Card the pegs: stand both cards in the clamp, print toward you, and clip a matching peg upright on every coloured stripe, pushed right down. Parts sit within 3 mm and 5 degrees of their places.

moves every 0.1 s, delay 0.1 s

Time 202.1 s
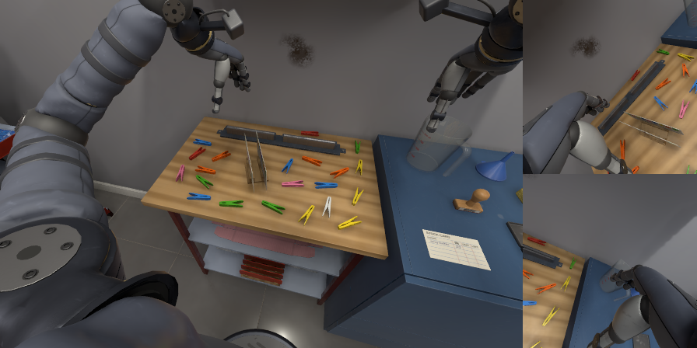C548 R584559342500600500551500586096t515488623i521606624m504606625r487607622l472604602e613542259 L484566369500600500449500414096t515512623i521394624m504394625r488393622l472396602e407563330 E531547

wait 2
R498503499499498501500 L500500500
R495508498499495502500
R491513497498492503500
R487518496497489504500e504507497
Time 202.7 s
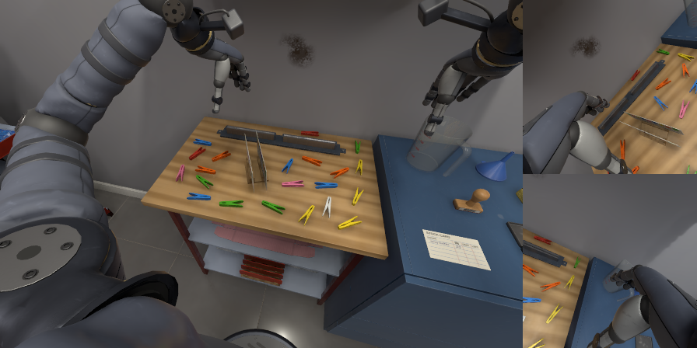C548 R583561342498600499546502589096t515488623i521606624m504606625r487607622l472604602e614543258 L484566369500600500449500414096t515512623i521394624m504394625r488393622l472396602e408563330 E531547

R484522494496486505500e505509496
R480525491496484508500e508513492
R475527488497483511500e509518491
R471526485497483514500e508520492
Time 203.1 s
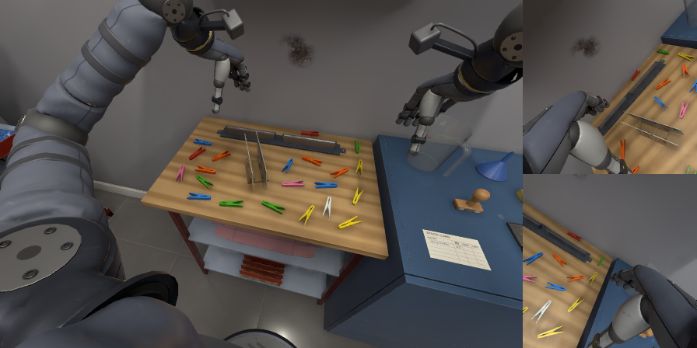C548 R574571339489599492525511596096t515488623i521606624m504606625r487607622l472604602e616548256 L484566369500600500449500414096t515512623i521394624m504394625r488393622l472396602e408563330 E531547

R467523482498485519500e509522490
R462516480499488526500e510525486
R461503480498494533500e509529485
R463487481497501540500e508532483
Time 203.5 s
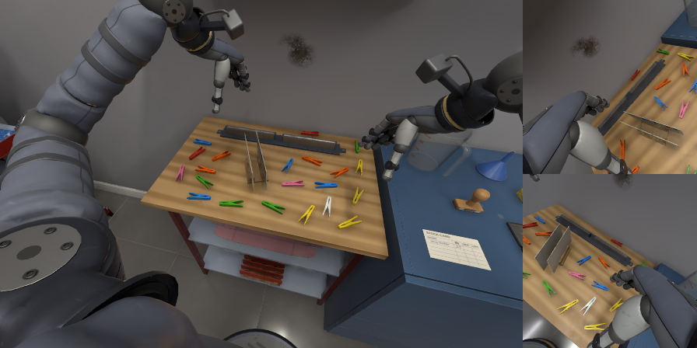C548 R557579330460591485500517599096t515488623i521606624m504606625r487607622l472604602e620557252 L484566369500600500449500414096t515512623i521394624m504394625r488393622l472396602e407563330 E531547

R469473482494508546500
R479460483490512550500
R492449484487513553500
R506444485484512555500
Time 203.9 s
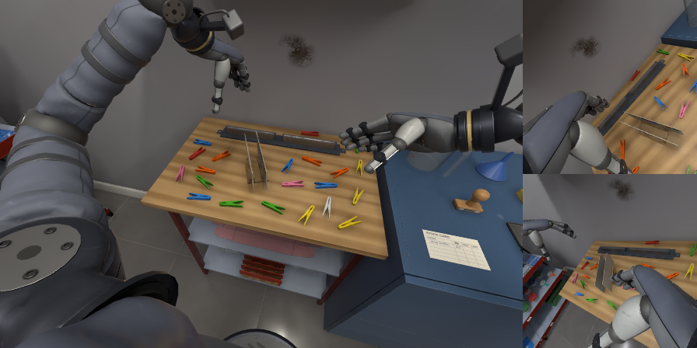C548 R544564323410542486497526597096t515488623i521606624m504606625r487607622l472604602e623572243 L484566369500600500449500414096t515512623i521394624m504394625r488393622l472396602e407563330 E531547

R521442485481511557500
R537443484479510558500
R552447483478508559500e498533462
R564454482477505559500e496531461
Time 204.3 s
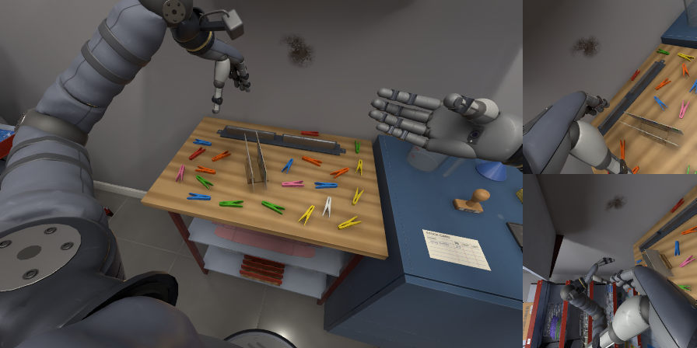C548 R555536316409458503482545588096t515488623i521606624m504606625r487607622l472604602e624586229 L484566369500600500449500414096t515512623i521394624m504394625r488393622l472396602e407563330 E531547

R573463481477503560500
R578474479478501560500
R579486478479498560500
R577498477480496559500
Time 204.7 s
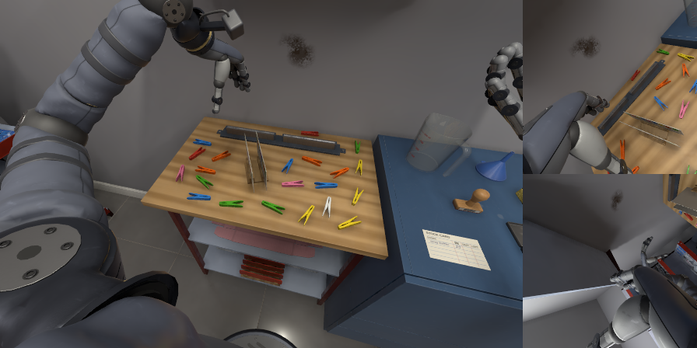C548 R589520309475408530445539573096t515488623i521606624m504606625r487607622l472604602e623597211 L484566369500600500449500414096t515512623i521394624m504394625r488393622l472396602e407563330 E531547

R572508476481495558500
R564517476483494558500
R555524476484494558500
R550530476485496557500
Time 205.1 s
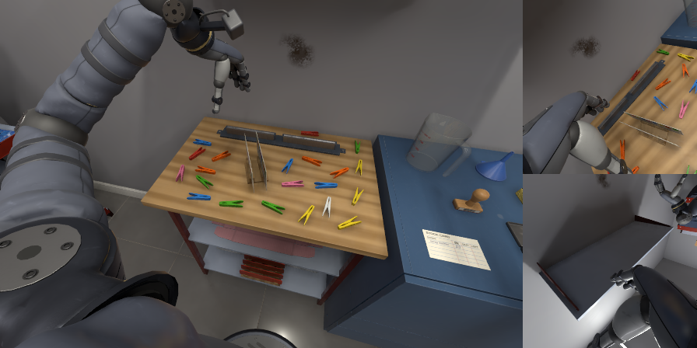C548 R622526300546431556421497562096t515488623i521606624m504606625r487607622l472604602e620600191 L484566369500600500449500414096t515512623i521394624m504394625r488393622l472396602e407563330 E531547

R548535476487500556500
R547539475488505553500e491499475
R543540474489509549500e492499480
R536541471489511545500e493498483
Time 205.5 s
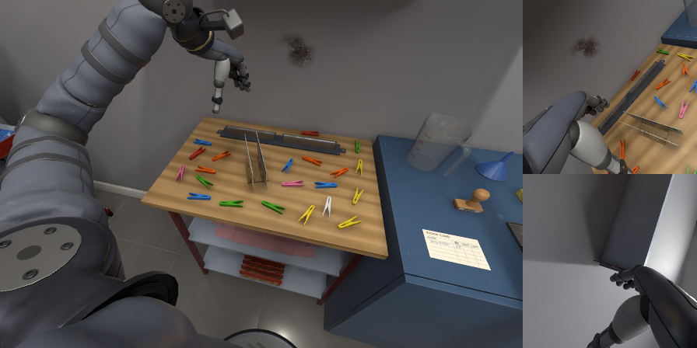C548 R643544289578497562444452568096t515488623i521606624m504606625r487607622l472604602e617597176 L484566369500600500449500414096t515512623i521394624m504394625r488393622l472396602e407563330 E531547

R527540468489511541500
R517539467490511539500
R509537466490511537500e494497487
R503534466490510534500e495494486
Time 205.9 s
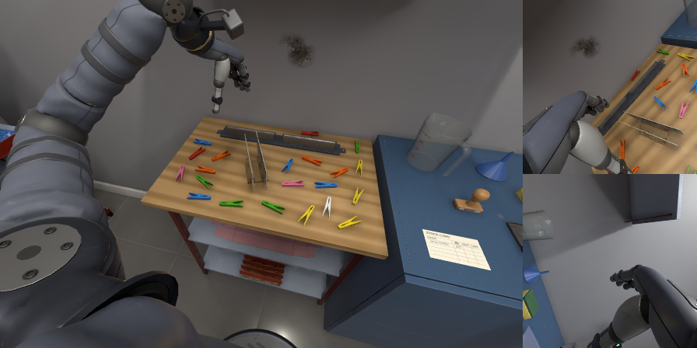C548 R653564275571553546490443582096t515488623i521606624m504606625r487607622l472604602e614596169 L484566369500600500449500414096t515512623i521394624m504394625r488393622l472396602e407563330 E531547

R497530467490510530500e496493487
R492526468490509528500e497493488
R489522469490509526500e498493490
R488518470491508523500e497493490
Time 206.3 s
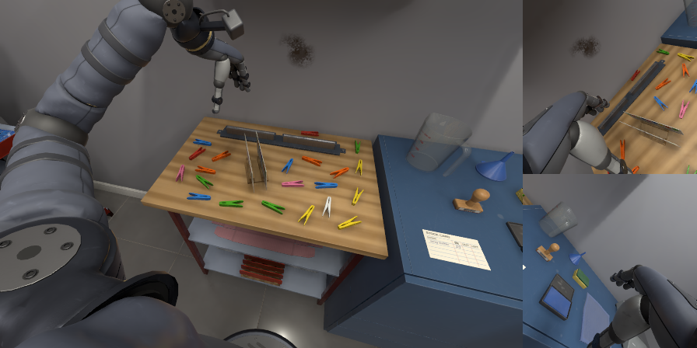C548 R650578260544585527524459588096t515488623i521606624m504606625r487607622l472604602e611594163 L484566369500600500449500414096t515512623i521394624m504394625r488393622l472396602e407563330 E531547

R486514471491507520500e497493491
R486511473491506517500e498493492
R486509477492506515500e499494494
R487507480493505513500e499494495
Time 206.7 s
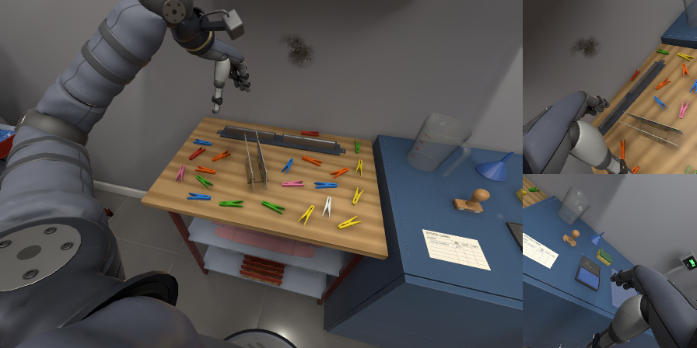C548 R643585247519597512543480588096t515488623i521606624m504606625r487607622l472604602e609592159 L484566369500600500449500414096t515512623i521394624m504394625r488393622l472396602e407563330 E531547

R489505482493504511500e499495495
R491503484494503509500e500495496
R492502487495502507500e500496497
R494501491497502505500e500498498
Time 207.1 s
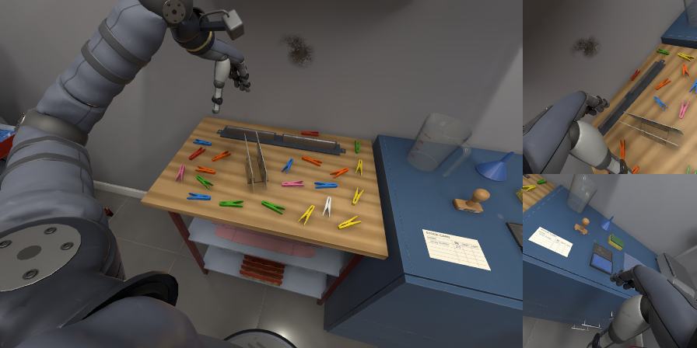C548 R637587239504600503550496587096t515488623i521606624m504606625r487607622l472604602e609590156 L484566369500600500449500414096t515512623i521394624m504394625r488393622l472396602e407563330 E531547

R496501495498501503500
R498501498499501502500
hold
hold
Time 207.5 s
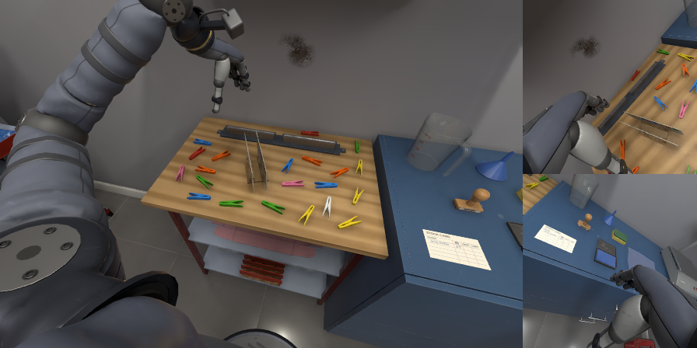C548 R636587237500600500551500586096t515488623i521606624m504606625r487607622l472604602e609589156 L484566369500600500449500414096t515512623i521394624m504394625r488393622l472396602e407563330 E531547

hold
Lr500502500
Li501500500m501500500r500520501l501508504
Li502500500r501551487l503537506
Li502500500m502500500r502562458l507561486
Lr502542447l506554460
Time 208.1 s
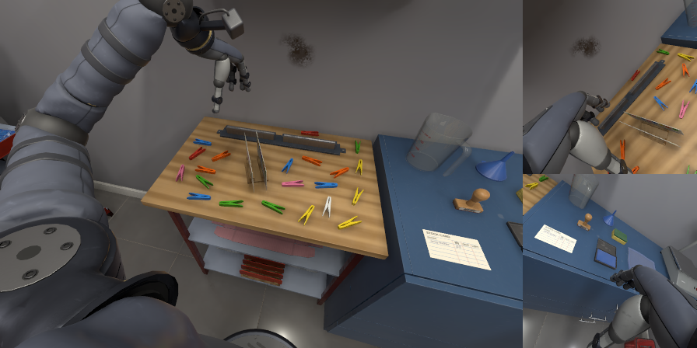C548 R636587237500600500551500586096t515488623i521606624m504606625r487607622l472604602e609589156 L484566369500600500449500414096t515512623i522395624m505394625r488432616l474420609e407563330 E531547

Lr502516462l505527456
Lr501502486l501504474
Lr500500498l500500491
L500502500500501500500t500496501i501507501m500504500r500499496l500499494
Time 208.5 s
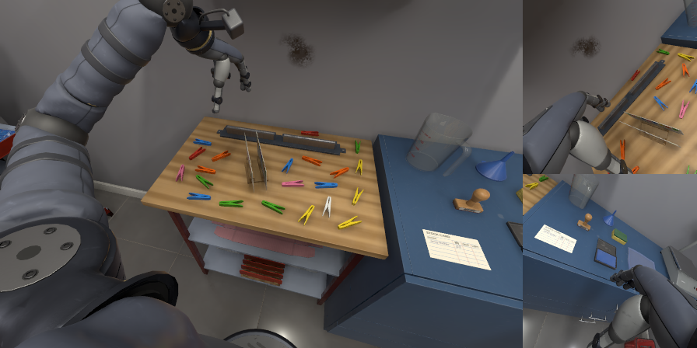C548 R636587237500600500551500586096t515488623i521606624m504606625r487607622l472604602e609589156 L484566369500600500449500414096t515512623i523394624m506394625r490461570l479461564e407563330 E531547

L503511503499507501500t500488501i501515501m500512500
L507522506497515503500i500514501m500512500
L510532508496526504500t500487500i500511500m500512500
R500500500 L511539510496535503500t500488500i500511500m500512500
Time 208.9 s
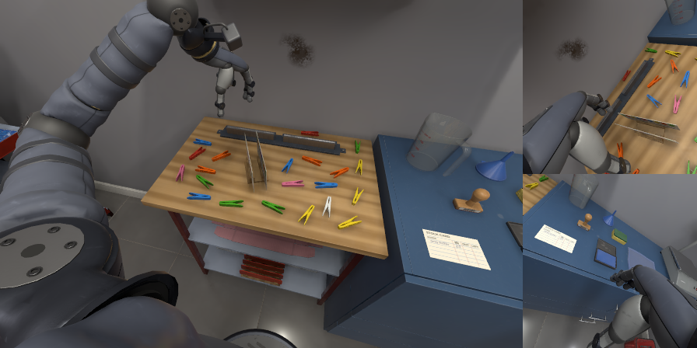C548 R636587237500600500551500586096t515488623i521606624m504606625r487607622l472604602e609589156 L486572370496600497436495424079t515501624i524409626m506405625r490460566l479461559e408564330 E531547

L510545511498540500500t500486500i500511500m500512500
L508549510501540496500t500487500i500511500m500512500
L504551509502531494500t500488500i500512500m500512500
L502549507503520495500t500490500i500512500m500512500
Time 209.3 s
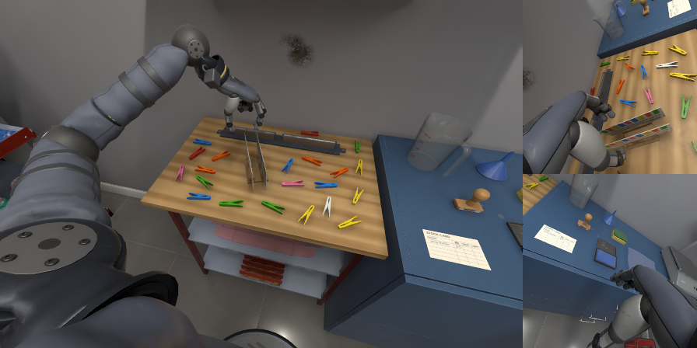C548 R636587237500600500551500586096t515488623i521606624m504606625r487607622l472604602e609589156 L490593375496600497404496471049t515485624i524423626m506420625r490460566l479461559e408572329 E531547

L501539504502510497500t500491500i500506500m500511500
L501526501501503499500t500498500i500504500m500505500
L501512500t500497500m500503500
Li500503499m500502499
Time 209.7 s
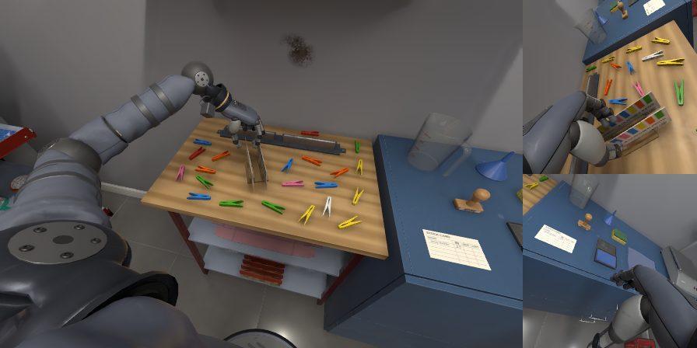C548 R636587237500600500551500586096t515488623i521606624m504606625r487607622l472604602e609589156 L490608376500600500401500484030t515477624i524432626m506432625r490460566l479461559e408578326 E531547

L500500500t501488497i499507498m500507498r500500498l500500499
Lt500497500i500501500m500501500r499500500l501500500
L499501500t500494499i500503500m500502500r500500498l500500498
L500508501t499500501i500502501m500503501r500500501l500500501
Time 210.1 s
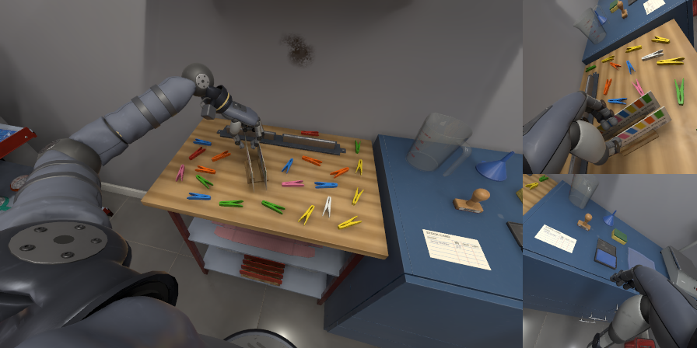C548 R636587237500600500551500586096t515488623i521606624m504606625r487607622l472604602e609589156 L490608376500600500401500484020t516470623i523436625m506435625r490460565l479461559e407578326 E531547

L501515501t499498501i500504501
L501518501t500498501i500504500m500504500
L500516501t500497500i500506500m500505500
L499512500t500495500i500506500
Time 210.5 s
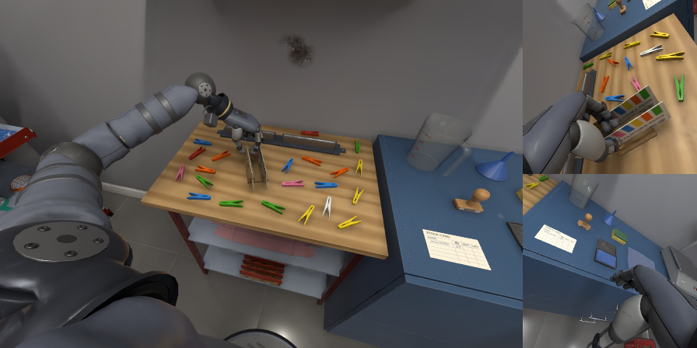C548 R636587237500600500551500586096t515488623i521606624m504606625r487607622l472604602e609589156 L491614377500600500401500484013t515468624i524440626m506439625r490460566l478461560e407580326 E531547

L500506500t500495500i500505500m500504500
L500502500t500496500i500506500m500505500
Lt500495500i500505500m500505500
Lt500495500m500505500
